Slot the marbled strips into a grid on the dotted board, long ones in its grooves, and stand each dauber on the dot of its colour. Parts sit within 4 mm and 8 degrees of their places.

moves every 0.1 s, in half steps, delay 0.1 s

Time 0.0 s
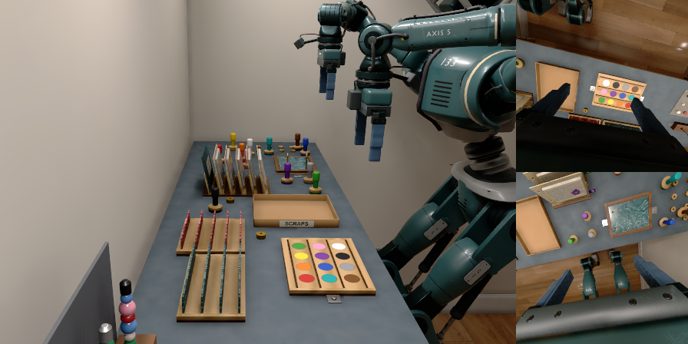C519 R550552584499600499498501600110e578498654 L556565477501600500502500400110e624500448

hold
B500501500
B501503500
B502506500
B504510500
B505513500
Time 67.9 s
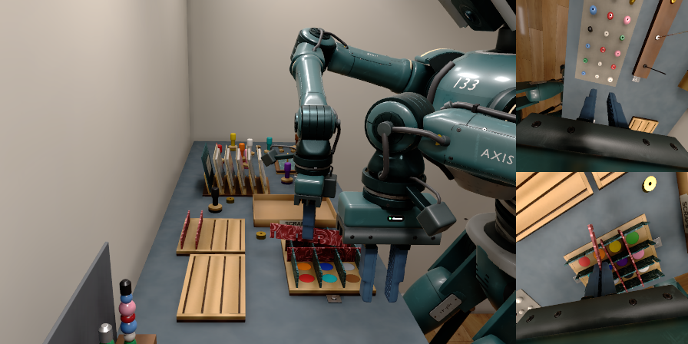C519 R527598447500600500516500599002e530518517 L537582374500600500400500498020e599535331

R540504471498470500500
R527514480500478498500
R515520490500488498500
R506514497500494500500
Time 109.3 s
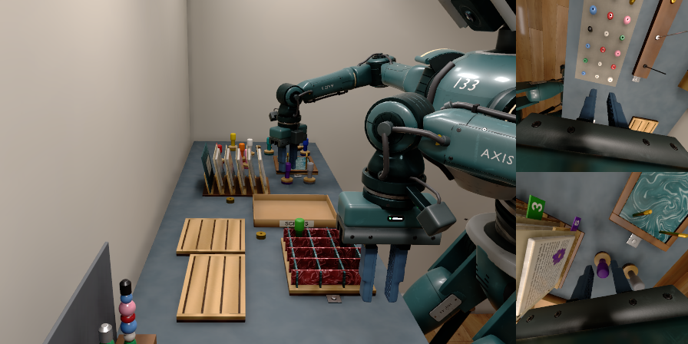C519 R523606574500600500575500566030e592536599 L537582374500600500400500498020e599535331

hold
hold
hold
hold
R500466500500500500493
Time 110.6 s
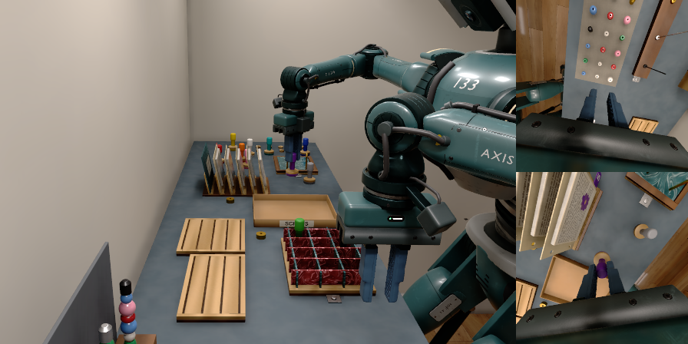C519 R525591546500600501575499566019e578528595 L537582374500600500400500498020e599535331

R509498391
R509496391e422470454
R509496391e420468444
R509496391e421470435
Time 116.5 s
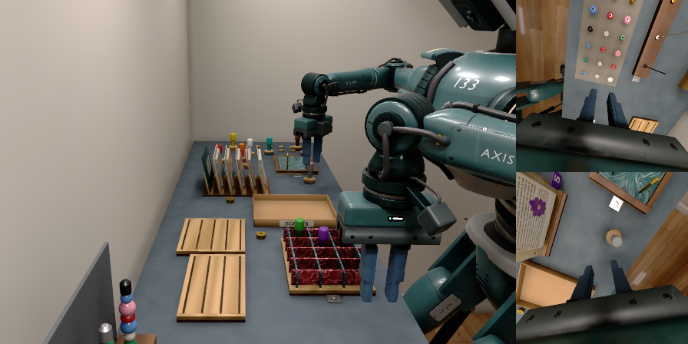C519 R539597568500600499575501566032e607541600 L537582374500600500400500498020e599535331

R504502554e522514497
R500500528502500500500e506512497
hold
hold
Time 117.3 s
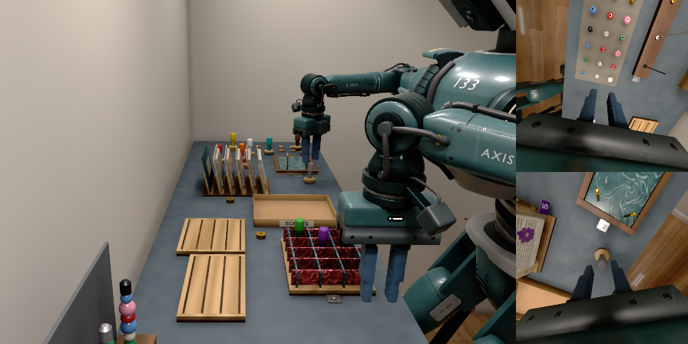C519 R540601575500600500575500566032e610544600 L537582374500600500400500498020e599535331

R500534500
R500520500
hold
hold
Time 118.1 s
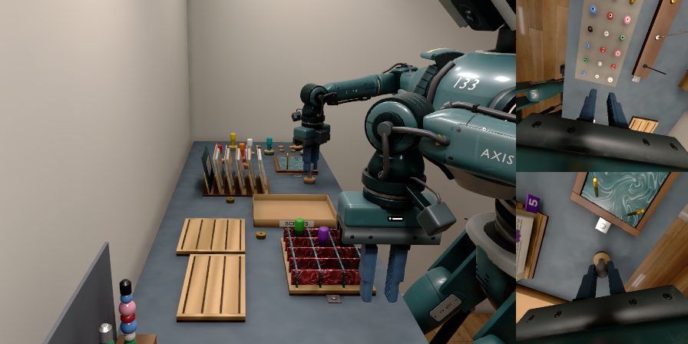C519 R540606575500600500575500566019e610543600 L537582374500600500400500498020e599535331

hold
R500500500500500500493
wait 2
R498466500500500500504
R499434494
R501432467
R503448439
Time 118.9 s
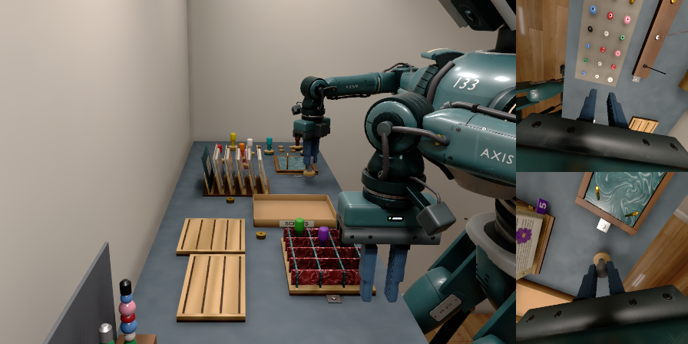C519 R539599575499600500575501566019e610543600 L537582374500600500400500498020e599535331

R501466415
R503482400
R504488394
R502488394
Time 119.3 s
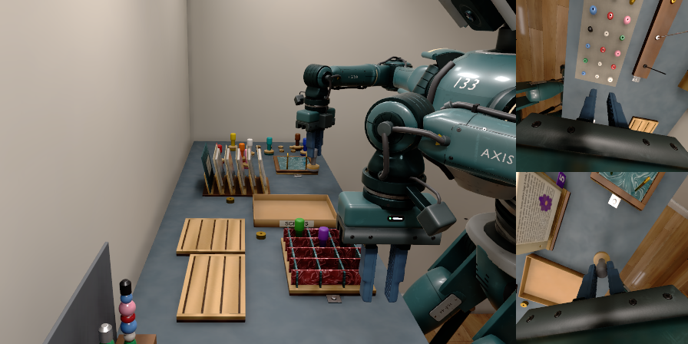C519 R540591558500600501575500566019e602538600 L537582374500600500400500498020e599535331

R502488394
R504488394
R504488394e403450465
R502486394e399446451
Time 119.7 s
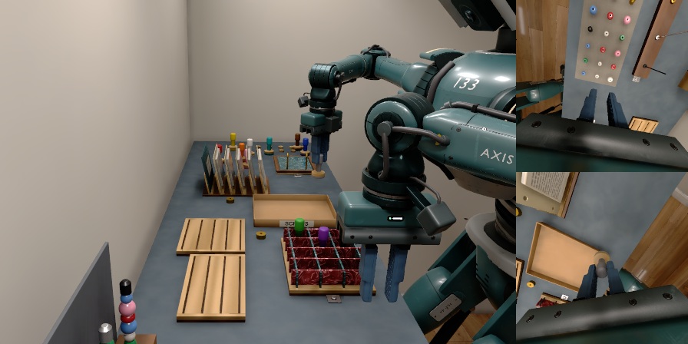C519 R541588535501600501575499566019e583529597 L537582374500600500400500498020e599535331

R501486392498500500500e399448439
R504488394e406452432
R503488392
R501486392
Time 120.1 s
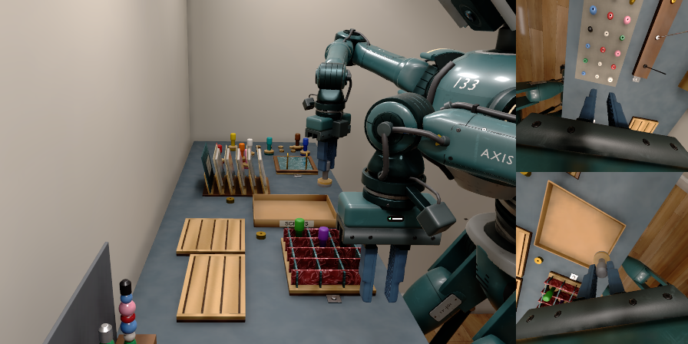C519 R542585509501600501575499566019e556516578 L537582374500600500400500498020e599535331

R501486392496500501500
R502486394e438472402
R502488394e447470395
R504488394e455480394
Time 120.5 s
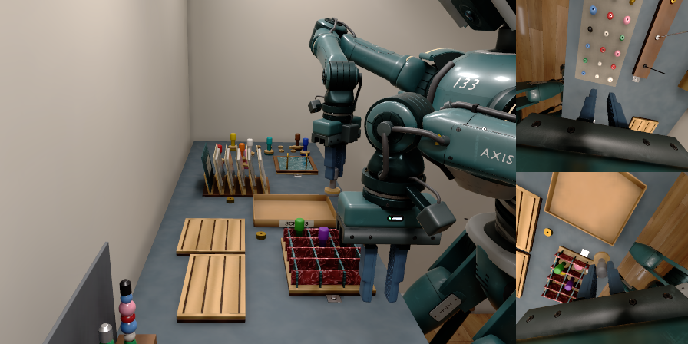C519 R543582486501600500575500566019e541510557 L537582374500600500400500498020e599535331

R504486394e463488394
R504488394e471490395
R504496396
R503510400
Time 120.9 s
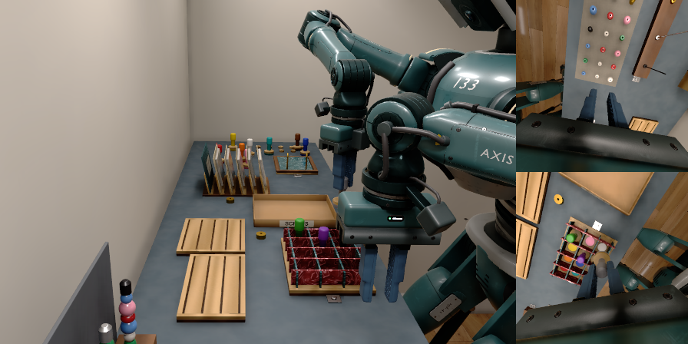C519 R544580463501600500575500566019e534507533 L537582374500600500400500498020e599535331

R502536423
R502558447
R500558474
R499542492
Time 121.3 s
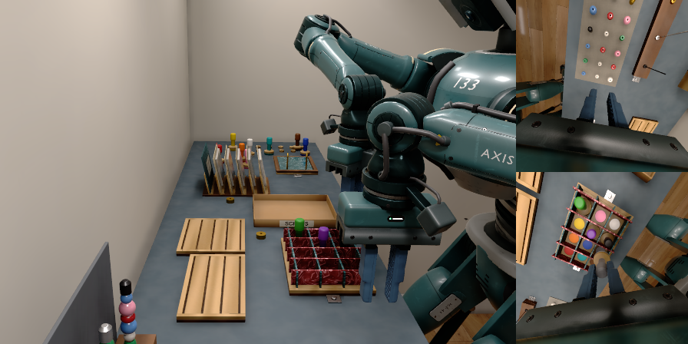C519 R544587449501600500575500566019e532512521 L537582374500600500400500498020e599535331

R500522500
hold
hold
hold
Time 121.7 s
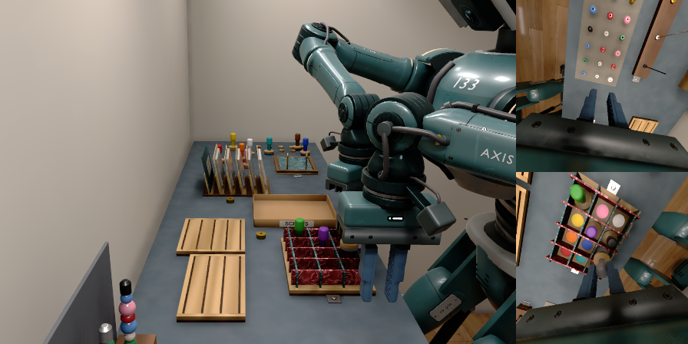C519 R544592448501600499575500566019e531515519 L537582374500600500400500498020e599535331

R498508500
R498518500500500502500
R500528500
R500534500
R500534500e498510490
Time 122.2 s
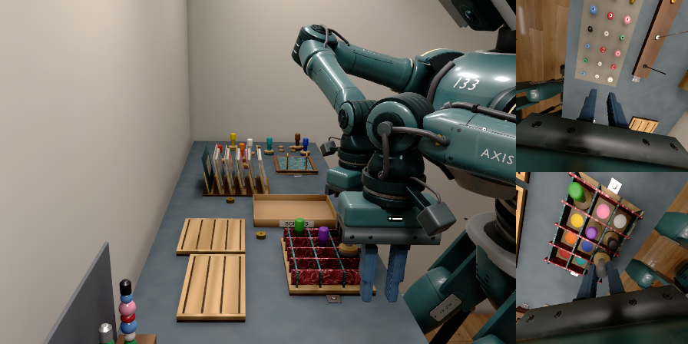C519 R544596448500600499575501566019e531516518 L537582374500600500400500498020e599535331

R502528500
R500518500
R500512500
hold
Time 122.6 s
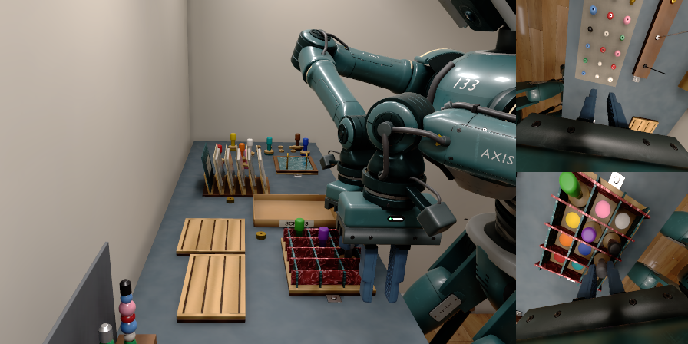C519 R544602448500600499575501566019e530519516 L537582374500600500400500498020e599535331

hold
hold
R500500500500500500513
hold
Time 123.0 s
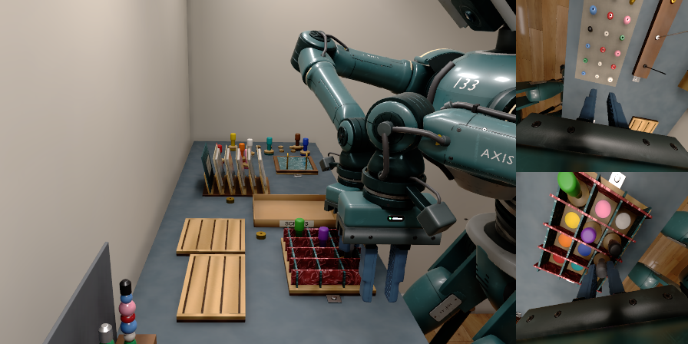C519 R544603448500600499575501566019e530519516 L537582374500600500400500498020e599535331

hold
hold
hold
hold
R499464504
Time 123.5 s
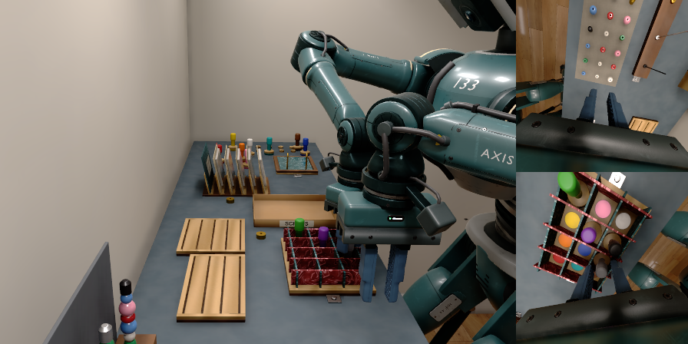C519 R544603448500600499575501566032e530519516 L537582374500600500400500498020e599535331

R496434515
R483440549500504500500
R473466585502508500500
R465482603502510500500
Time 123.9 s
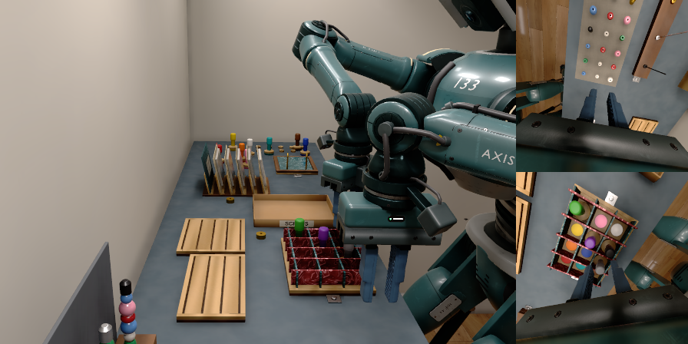C519 R542592455500600499576501565032e531514523 L537582374500600500400500498020e599535331

R466488607500510500500
R466490607500510500500e531494610
R464490607502510500500e539496605
R466490605502510500500e544502600
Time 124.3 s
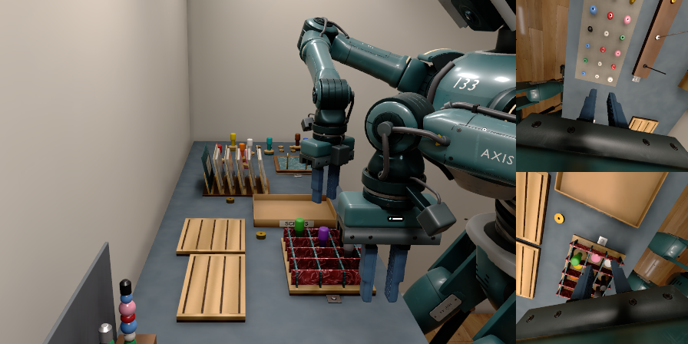C519 R534589478499600499581501559032e536512547 L537582374500600500400500498020e599535331

R466492607502510500500e552506599
R466490607502510500500e557510590
R466490607502510500500e562512585
R464490607502510500500
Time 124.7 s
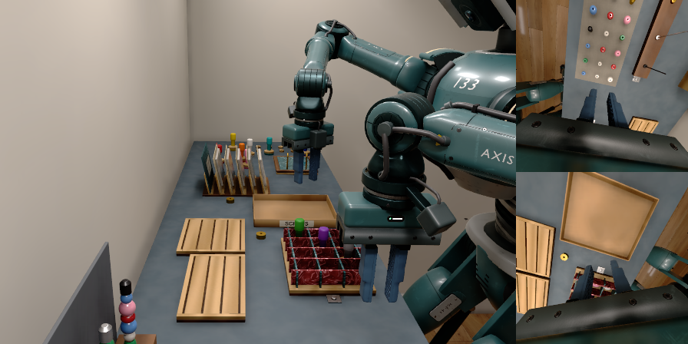C519 R527587501500600499585501552032e547514569 L537582374500600500400500498020e599535331

R466490607502510500500
R466490607502510500500
R466490607500510500500
R466490605500510500500e553516538
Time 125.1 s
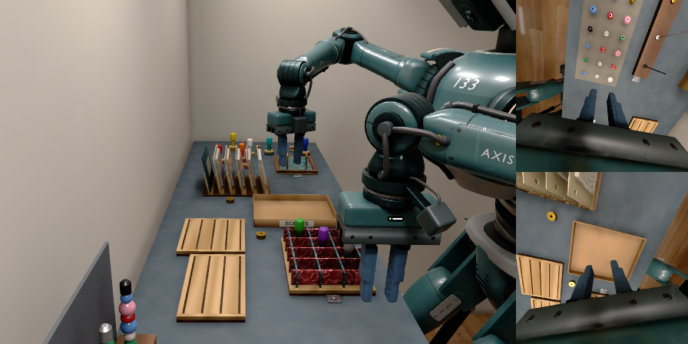C519 R519585527500600499589501545032e564520586 L537582374500600500400500498020e599535331

R466490607502510500500e545512529
R466492607502510500500e540512524
R466492607502510500500
R466494605502510500500
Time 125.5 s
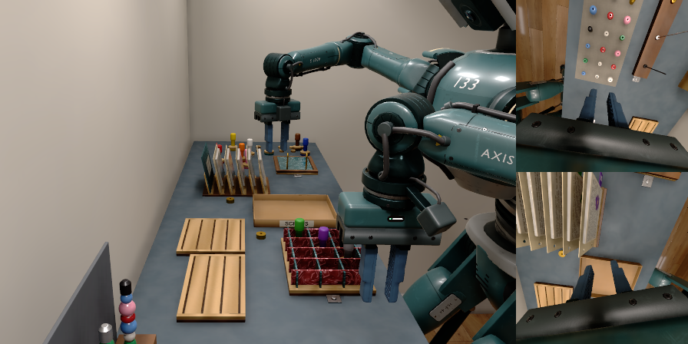C519 R512583548500600499592500539032e572522591 L537582374500600500400500498020e599535331

R466494605502510500500
R466498607502510500500
R466500607500510500500
R466504605500510500500
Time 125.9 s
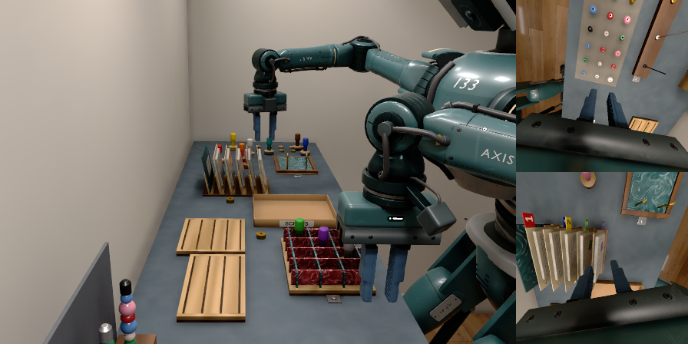C519 R504582574500600499595500531032e576525594 L537582374500600500400500498020e599535331

R466508605502510500500e485496492
R465516603502510502500
R465524601502510502500
R468540594502508500500
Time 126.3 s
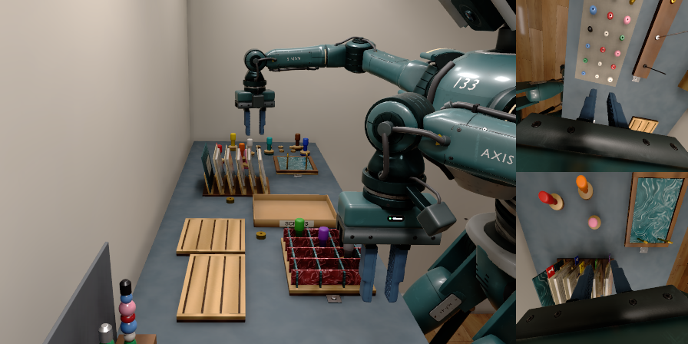C519 R497585596500600499597500524032e571526591 L537582374499600500400499498020e599535331

R472552581502506500500
R482556551500504502500
R490552524500502502500
R495532509
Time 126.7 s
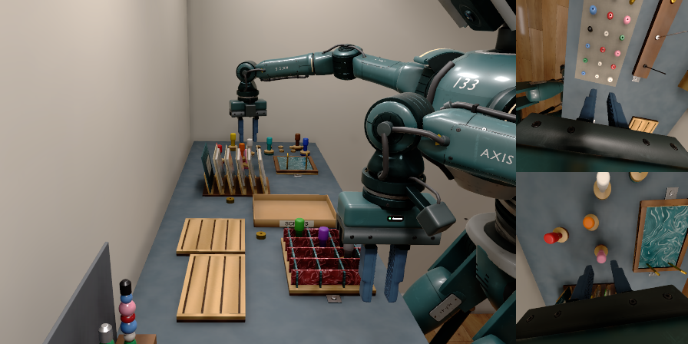C519 R493595609500600499598500520032e564530588 L537582374500600500400500498020e599535331

hold
R498500498
hold
hold
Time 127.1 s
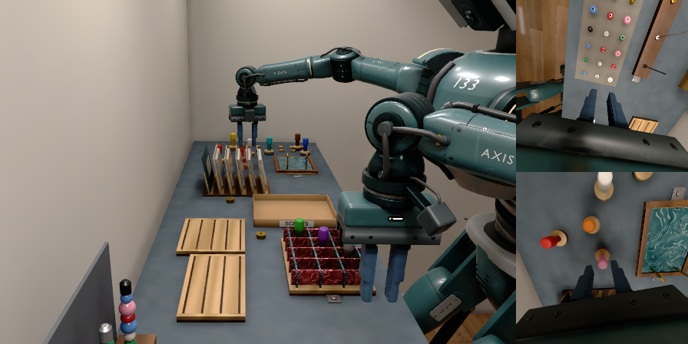C519 R492598609500600500598500520032e563531588 L537582374500600500400500498020e599535331

hold
R500516500
R502532498500502500500
R502538498
R502532500
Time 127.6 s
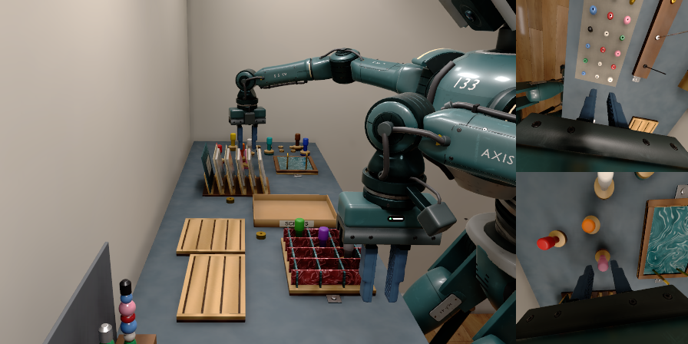C519 R492601609500600500598500520032e563533588 L537582374500600500400500498020e599535331

R502518500
hold
hold
R500500500500500500482
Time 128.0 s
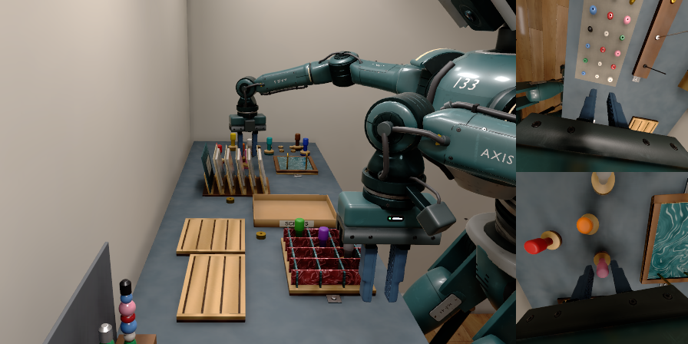C519 R493605609500600500598500520032e563534588 L537582374500600500400500498020e599535331

hold
hold
hold
hold
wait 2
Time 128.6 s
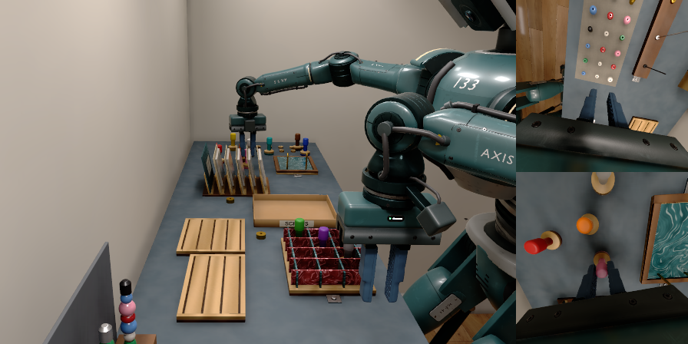C519 R493605609500600500598500520019e563534588 L537582374500600500400500498020e599535331

hold
R500500500500500500493
hold
R500500500500500500504
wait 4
R500466500
R500430500
R501406494e515460504
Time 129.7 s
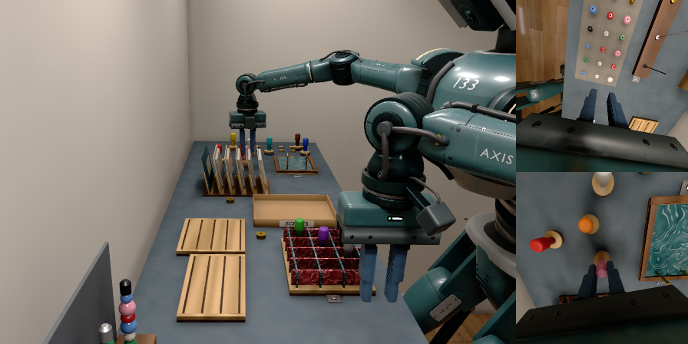C519 R492601609500600500598500520019e563533588 L537582374500600500400500498020e599535331

R503402481e517456503
R510406462
R517416443
R521436426
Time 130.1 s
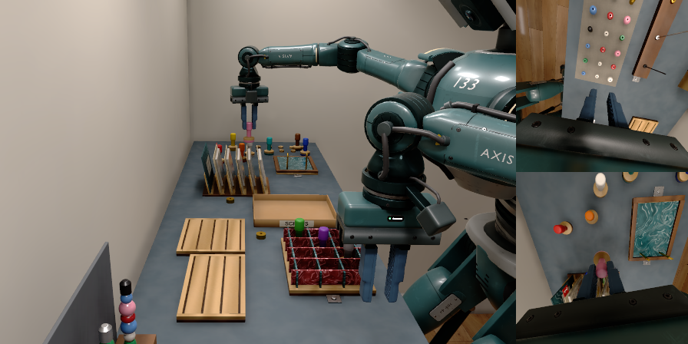C519 R494580603500600500598500520019e567525589 L537582374500600500400500498020e599535331

R525452411
R527468403
R529482400
R529492398
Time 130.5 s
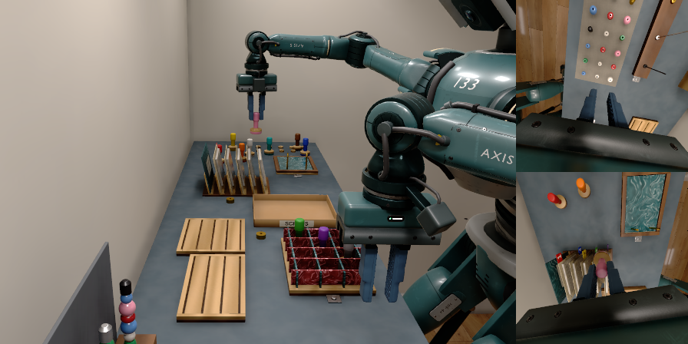C519 R500571583500600500598500520019e574522592 L537582374500600500400500498020e599535331

R528498396e504490499
R528506396e499486496
R529510398
R529514398
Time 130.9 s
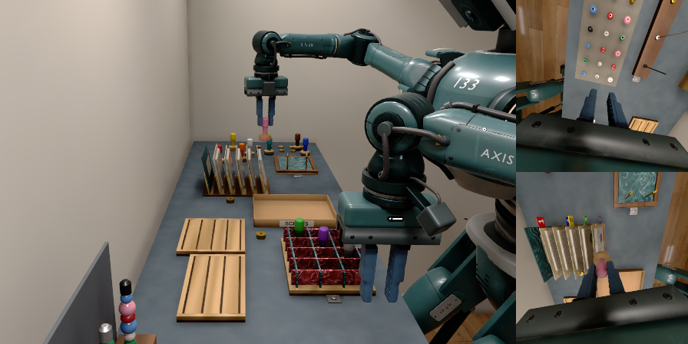C519 R507571559500600500598500520019e574520592 L537582374500600500400500498020e599535331

R528516396
R529518398
R527518399e466482477
R529520398498500500500e461478470
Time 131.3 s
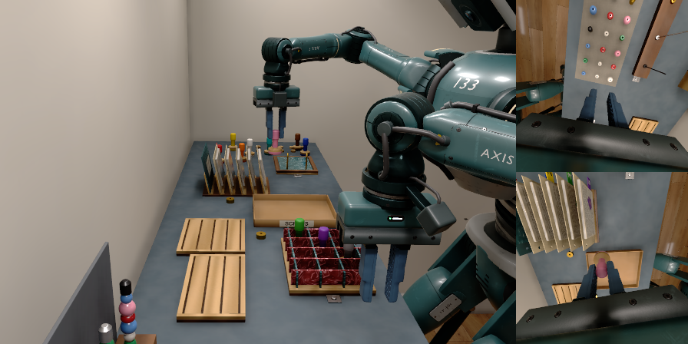C519 R514575536501600500598499520019e568517588 L537582374500600500400500498020e599535331

R529520400e456480464
R529522400e451482459
R529522398e448480451
R529522398
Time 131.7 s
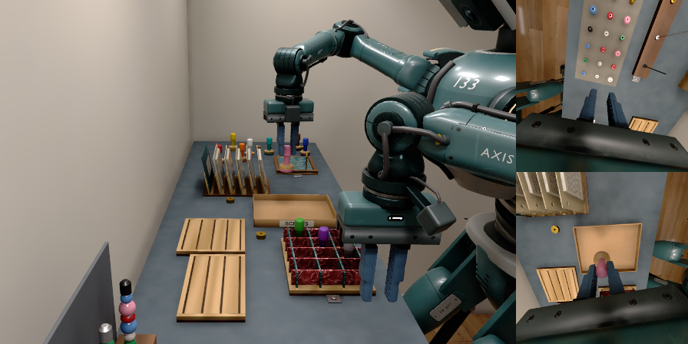C519 R519579517501600500598499520019e560513581 L537582374500600500400500498020e599535331

R529520398
R527520401498500502500
R529520400
R529520400e450488413
